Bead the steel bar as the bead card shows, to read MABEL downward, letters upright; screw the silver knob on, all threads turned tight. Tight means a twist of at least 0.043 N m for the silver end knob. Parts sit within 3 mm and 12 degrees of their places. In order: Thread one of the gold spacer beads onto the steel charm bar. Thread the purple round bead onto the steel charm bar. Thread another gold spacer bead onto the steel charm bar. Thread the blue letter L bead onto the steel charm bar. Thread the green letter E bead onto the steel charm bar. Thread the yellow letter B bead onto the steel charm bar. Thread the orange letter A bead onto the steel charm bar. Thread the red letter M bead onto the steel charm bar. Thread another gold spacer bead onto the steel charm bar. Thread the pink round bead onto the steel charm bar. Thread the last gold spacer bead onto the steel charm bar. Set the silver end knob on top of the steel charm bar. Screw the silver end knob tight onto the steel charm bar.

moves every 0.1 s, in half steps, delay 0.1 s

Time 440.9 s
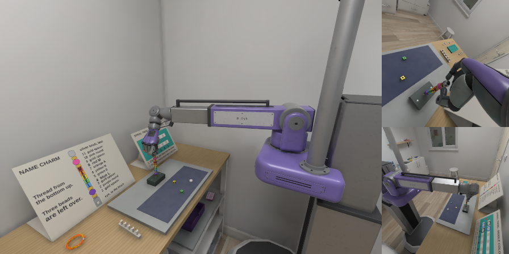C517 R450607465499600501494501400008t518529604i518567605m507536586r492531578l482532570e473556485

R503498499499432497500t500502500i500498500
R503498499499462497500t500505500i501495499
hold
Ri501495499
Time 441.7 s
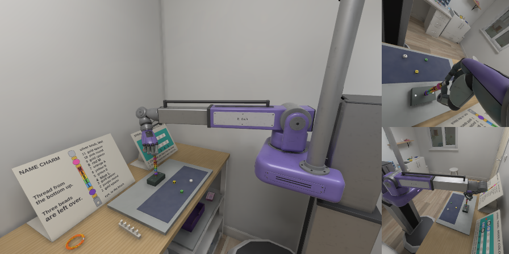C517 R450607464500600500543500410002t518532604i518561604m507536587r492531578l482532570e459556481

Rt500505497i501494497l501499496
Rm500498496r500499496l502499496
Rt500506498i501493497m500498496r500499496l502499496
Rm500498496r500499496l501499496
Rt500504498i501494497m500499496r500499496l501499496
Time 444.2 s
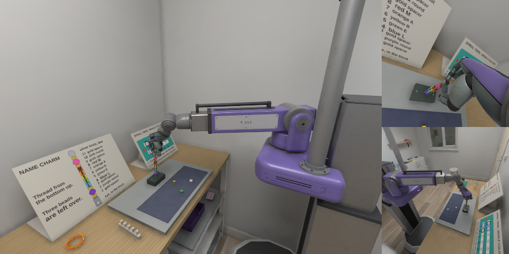C517 R452607465500600498438502579000t518535604i519560604m507532570r492529564l483531557e497556446

R501498496503620499500
R501498496501618498500
R501498498501618496500
R499498497501606496500
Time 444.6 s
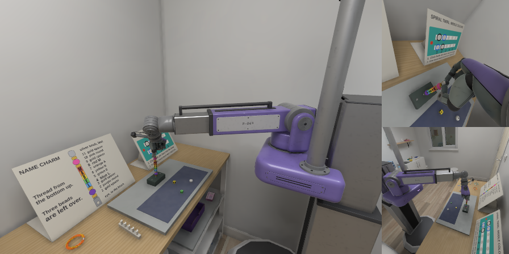C517 R452607465499600499503501600000t518535604i519560604m507532570r492529564l483531557e478556438

R498496499501584496500
R500496500501554498500t500502499i501497499r500500499
Rt500500499i500500499r500500501
Rt500499500i500501500r499500500
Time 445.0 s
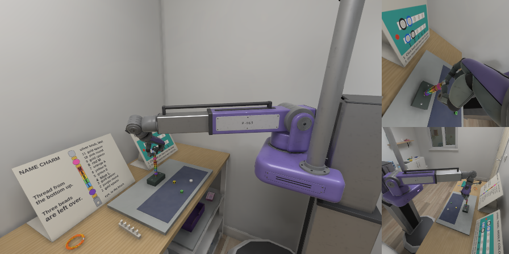C517 R451607464499600500564500577000t518535604i519560604m507532570r492529564l483531557e462556440

Rr500500499
Rt500499500i500501500r500500499
Rt500498500
Rt500494501i499504500
Rt500495500
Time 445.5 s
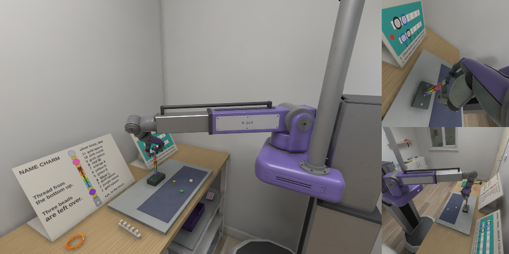C517 R451607464500600500566500575000t518533604i519563605m507532570r493528565l483531557e461556441

Rt500497500m500501505r500500503l500500502
Rt500500499m500502509l499500505
R504498501500486500500r499502509l499501510
R504498501500462500500t499501500m500502506l500500506
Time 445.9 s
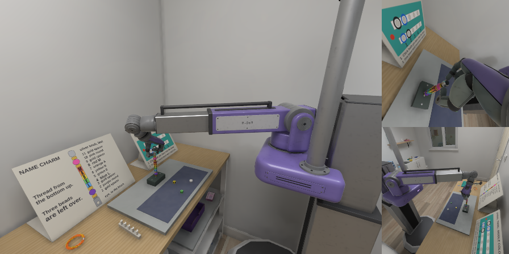C517 R451607464500600500566500575007t518528604i518566605m507533576r493528568l483531560e461556441

R503498503500432500500m499502508r499501504
R503498503500406500500m499501506r500501503l500501502
R504498506500388500500m499501506r500501503l500501503
R504498506499382502500m500501503
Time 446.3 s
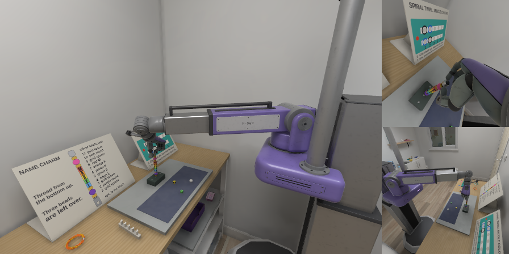C517 R451607464501600500524500597007t517529604i518567605m506535584r492530575l482531565e471556438

R502498505499380502500r500501503l500501505
R501498504499382502500m500501501
R501498503499380502500l500501502
R501496503499382504500l500500501
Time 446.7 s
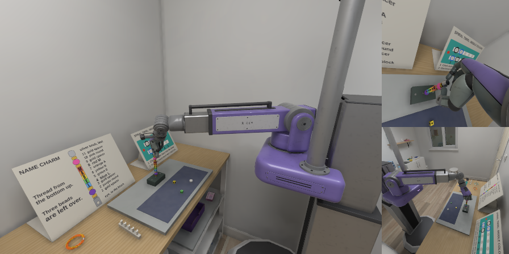C517 R451608465502600500448501586007t517529604i518567605m506536586r492532579l482532570e491556442

R501496504499382504500
R499496504499382504500
R499498504499380504500
R497496503497380503500
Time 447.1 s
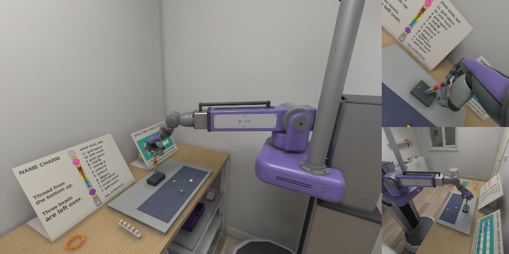C517 R451608465502600501403502525007t517529604i518567605m506536586r492532579l482532570e503556455

R497496503497380503500
R497496503496380501500
R497496501496382501500
R498496499496382501500
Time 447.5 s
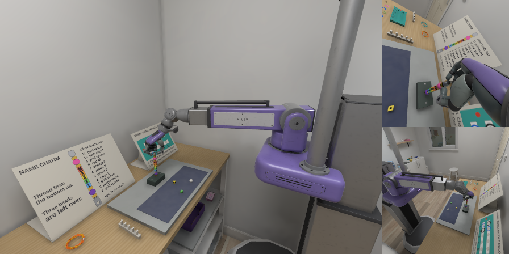C517 R450608465501600502414502449007t517529604i518567605m506536586r492532579l482532570e498556473

R498496499496380501500
R501498498498380499500
R500498500498382499500
R503496499499380497500
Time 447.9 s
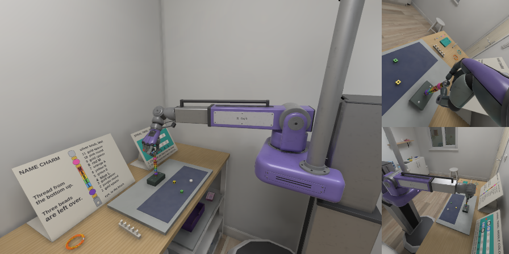C517 R450608465499600501466501406007t517529604i518567605m506536586r492532579l482532570e480556484

R503496499497394497500
R503496499499416497500
R502498501499448497500t500503500i500497500
R502496501501474498500t500505500i500496500
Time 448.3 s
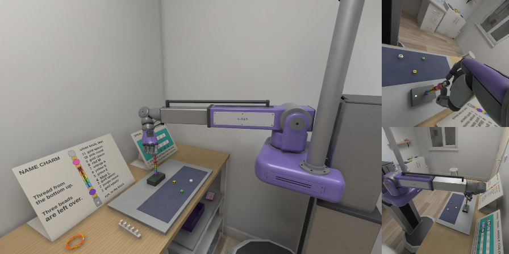C517 R450607464499600500538500408007t517529604i518567605m506536586r492532579l482532570e462556482

Ri500496500
Ri501495500
Ri501495499
Rt500497499i500499499
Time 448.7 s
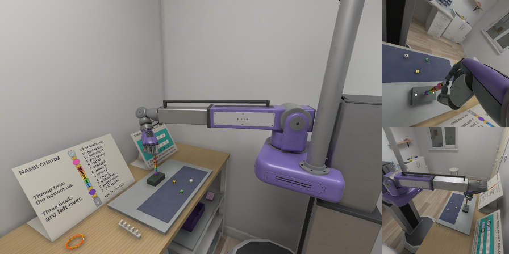C517 R450607464500600500545500411001t517533604i518563605m506536586r492532579l482532570e459556481

Rt500500498i500498498m500500499r500499498l500500499
Rt501504497i501496497m500498496r500499496l501499497
Ri501495497l502499496
Rm500498496r500499496l502499496
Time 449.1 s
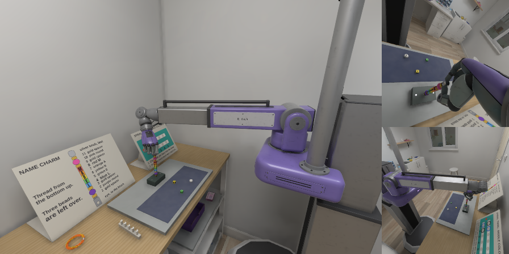C517 R450607464500600500544500410000t518533603i519560604m506535584r492531576l482532568e459556481

Rt500505498i501493497m500498496r500499496l502499496
Rm500499496r500499496l501499496
Rt500505498m500499496r500499496l501499496
Rm501499496r500499496l501500496
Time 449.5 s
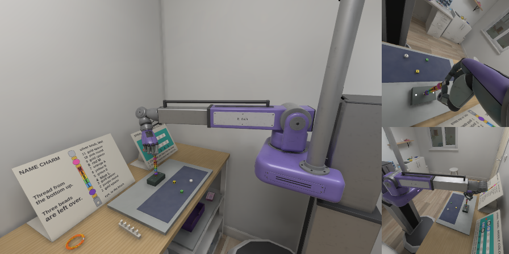C517 R450607464500600500544500410000t518534604i519560604m506533579r492530572l484530563e459556481

Rm501499496r500499496
R502498501500504500500t500506496i502491495m500499496r500499496
R502498501500526500500t501511494i503487492m500499496r500499496l500501499
R504498501500554500500t501513493i503486491m500500496r500500496l500501499
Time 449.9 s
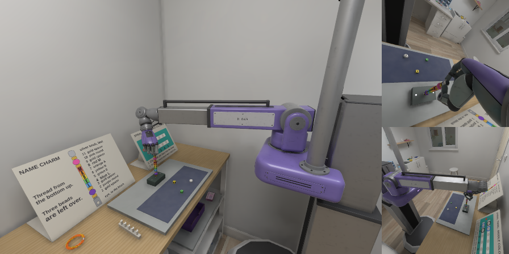C517 R450607464500600500544500410000t518534604i519560604m507532575r492529569l484530560e459556481

R505498504500584500500t501514493i503485491l500501499
R503500503499604502500m500500497r500500497l500500499
R503500503499616502500t502514492m500500498r499500497
R505500504499620502500
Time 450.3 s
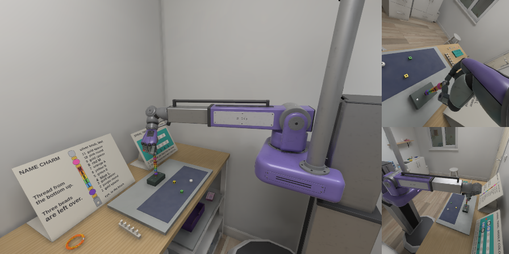C517 R450607465501600501488501401000t517535604i519560604m507532571r492528566l484531557e471556484

R506500502499622502500
R506500502499620502500
R506500502499620504500
R506500502501618503500
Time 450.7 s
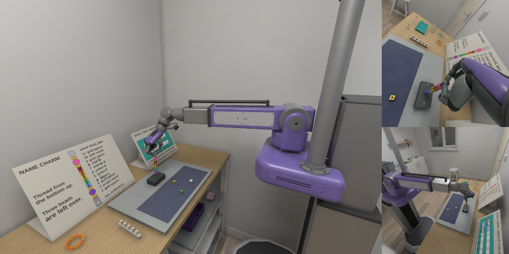C517 R450607465502600500420501440000t517535604i519560604m507532570r492528565l483531557e491556479

R506500500501618503500
R504500499503620503500
R504500499503620503500
R503500499504618501500
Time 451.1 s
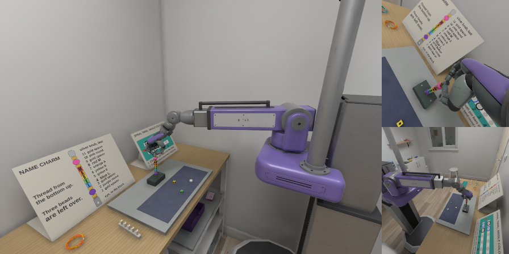C517 R451607465501600499401501514000t517535604i519560604m507532570r492528565l483531557e503555463

R503500499504620501500
R503500499504620501500
R503500499504620501500
R501500498503622499500
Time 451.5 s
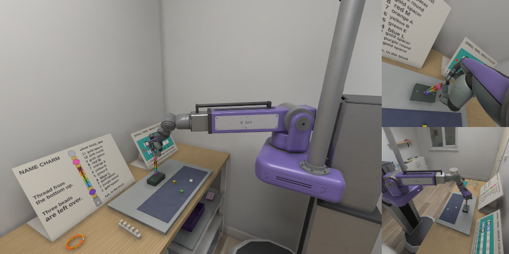C517 R452607465500600498432501573000t517535604i519560604m507532570r492528565l483531557e498556447

R501500498503622499500
R501500498503620497500
R501500498503620497500
R498500499501616496500
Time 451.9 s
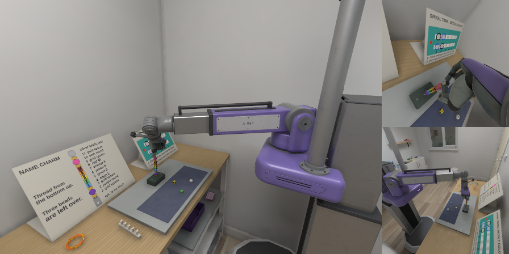C517 R452607464499600499514501599000t517535604i519560604m507532570r492528565l483531557e480556438

R498498499501596496500
R500498500501570496500t501511494i502489493
R502498501501540498500t501504498i501496498r500500499
Rt500499500i500501500r500499500
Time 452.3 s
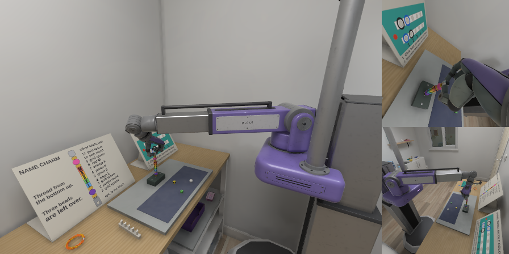C517 R451607464499600500567500575000t517535604i519560604m507532570r492528565l483531557e462556440

Rr499500500
Rt500498500r500500499
Ri500501500r500500499
Rt500496501i499502500
Rt500494501i499505500m500501505r500500503l500500502
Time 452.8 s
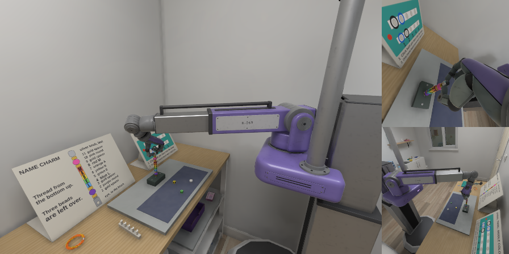C517 R451607464500600500569500572000t517533604i518562605m507532570r492528566l483531557e460556441

Rt500495500m499502509l500500505
Rt500499499r500502507l499501510
R502498501500496500500m500502506r500502506l500501506
R502498501500474500500i500499500m500502508r500501505
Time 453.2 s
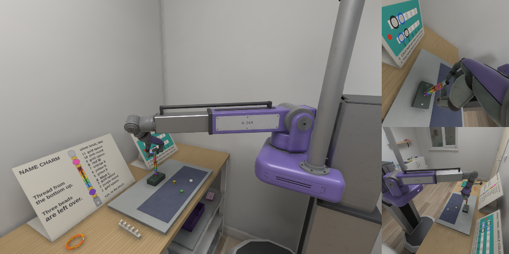C517 R451607464500600500569500572007t517528604i518567605m506534578r492529571l482531563e460556441

R503500503500446500500i500499500m500501506r499501503l500501502
R505498504500414500500m500501505r499501503l500500502
R505498504499394502500m500501503r499502503l500501506
R505496504499384502500l500501502
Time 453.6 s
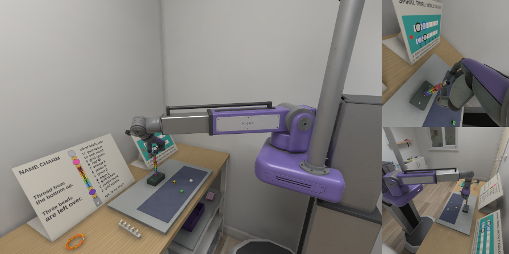C517 R451608464501600500535500594007t517529604i518566605m507535585r491530576l482532566e468556438

R502498505499380502500l500501502
R502498505501380503500l500500502
R501498504501378503500l500500502
R501496503499378502500
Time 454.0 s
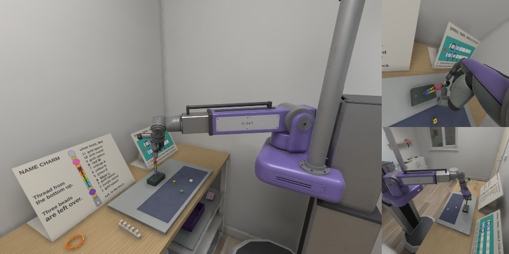C517 R451608465501600499468501595007t517529604i518566605m507536586r491532578l482532569e489556440

R501496504499380504500
R501496504499382504500
R501496504499382504500
R499498504497382503500
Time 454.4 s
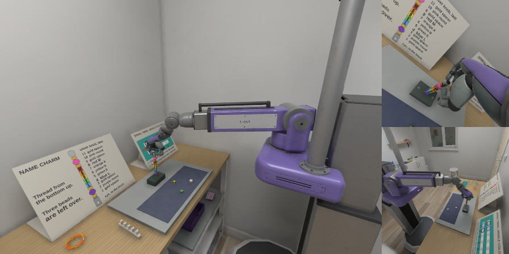C517 R451608465502600501406501533007t517529604i518566605m507536586r491532578l482532570e502556454

R497496503497380503500
R497496503497378503500
R497496501497378501500
R497498501496378501500
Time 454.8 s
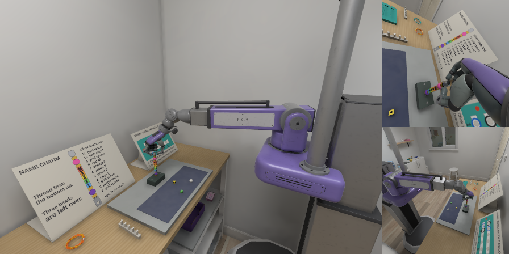C517 R451608465500600502410501457007t517529604i518566605m507536586r491532578l482532570e499556471

R498496499496380499500
R499496497496378499500
R501496498498378499500
R501496498496378499500
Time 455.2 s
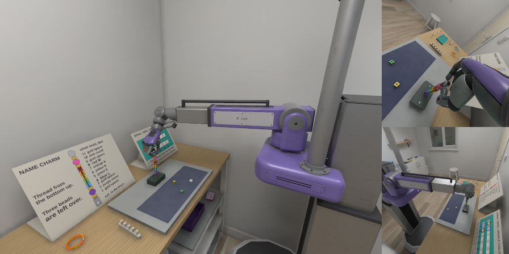C517 R450608465499600501468501405007t517529604i518566605m507536586r491532578l482532570e482556483

R503496499499384497500
R503496499499404497500
R503496499499430497500t500501500i500499500
R502498501499462497500t500505500i500495499
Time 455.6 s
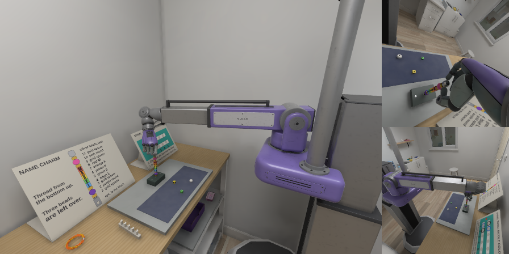C517 R450608464499600500532501405007t517529604i518566605m507536586r491532578l482532570e463556482

hold
R504498501i500495499
Ri500496499
Rt500499499i500498499
Rt501505497i501493497m500499497r501499496l501500498
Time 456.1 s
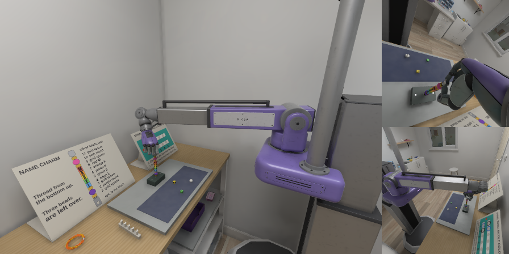C517 R450608464500600500547500412001t517533604i518562604m507536586r491532578l482532570e458556480

Rt501511494i502489493m500498496l501499496
Rt502513494i503488493m500498496r500499496l502499496
Rt502514493i503487492m500498496r500499496l501499496
Rt502514493m500498496r500499496l501500496
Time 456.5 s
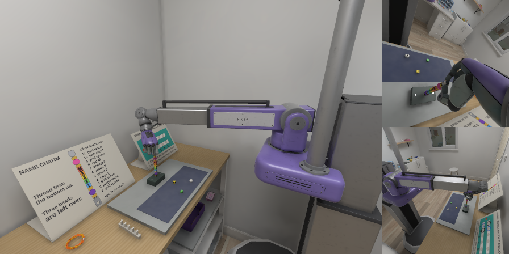C517 R450608464500600500547500412000t517534603i519559603m507534583r492531575l483531566e458556480

Ri500487492m500499496r500499496l501499496
Rm500499496r500499496l501500496
Rm500499496r500499496l501500496
R502498501500514500500m500499496r500499496
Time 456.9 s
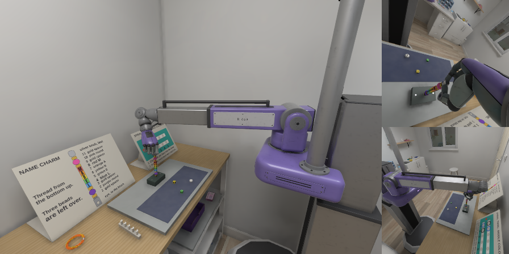C517 R450608464500600500547500412000t518535604i519560604m507533578r492530571l484530561e458556480

R501498503500540500500m500499496r500499496l500500498
R502498505500572500500m500500496r500500496l500500498
R504498506500600500500
R505498504500616500500m500500497r500500496
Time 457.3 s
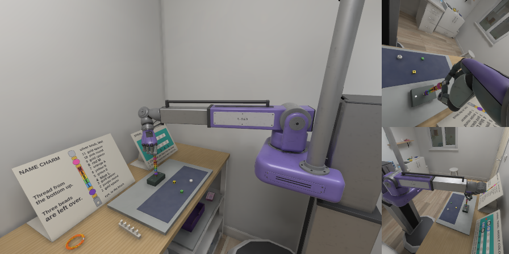C517 R450608464500600500525500403000t518535604i519560604m507532573r492529567l484531557e463556483

R505496504499624502500
R505496504499626502500
R505498504501626503500
R507498505501626503500
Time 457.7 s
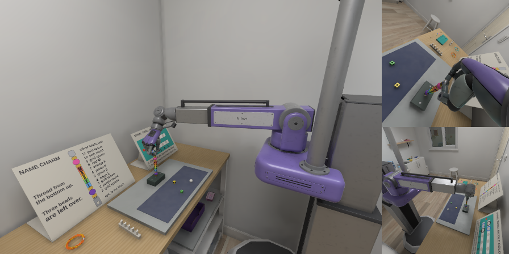C517 R450608465501600500458501409000t518535604i519560604m507532571r492529565l484531556e484556483

R508498503501624503500
R506498500501624503500
R506498500503624503500
R504496499504624501500
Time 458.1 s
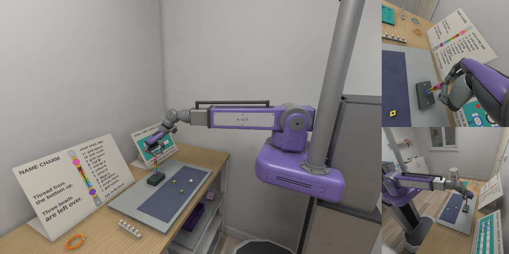C517 R451608465502600499402502479000t518535604i519560604m507532570r492529565l484531556e501556469

R504496499504622501500
R503498499504624501500
R503498499504626501500
R503496499504620501500
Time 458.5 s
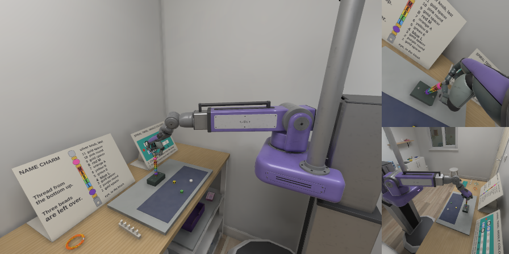C517 R451608465501600498412502548000t518535604i519560604m507532570r492529565l484531556e501556451

R503496499504612499500
R503496499504596499500
R501496498503580499500
R501498498501566498500
